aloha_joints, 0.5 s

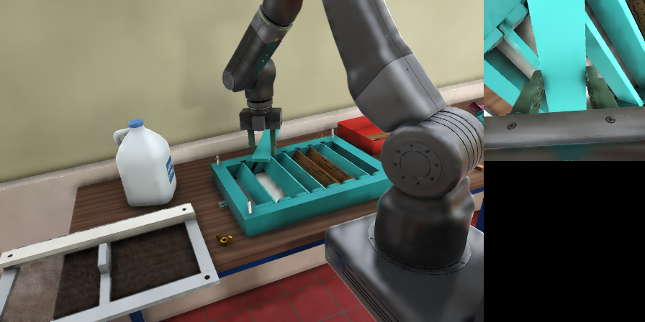R joints -22 42 93 0 45 54, 520 112 120, 0 0 -100, -54 -84 0, 47. Torso joints 448. Base. Camera -301 420 533, 86 -25 -45, -33 -94 -9
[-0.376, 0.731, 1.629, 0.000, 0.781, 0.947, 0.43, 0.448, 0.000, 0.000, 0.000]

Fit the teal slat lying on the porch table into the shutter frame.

[-0.517, 0.628, 1.942, 0.009, 0.574, 0.536, 0.34, 0.448, 0.000, 0.000, 0.000]
